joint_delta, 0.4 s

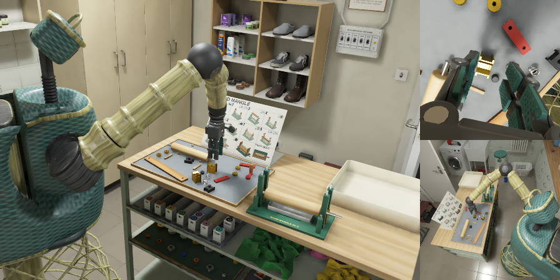R joints 129 7 39 98 -46 -51 107, 730 35 117, 0 -1 -100, -78 -62 1, 43. Torso joints 627. Base. Camera -106 -1324 908, 46 78 -41, 87 -49 4

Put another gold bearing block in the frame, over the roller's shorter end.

R486482499499496520513500 T501
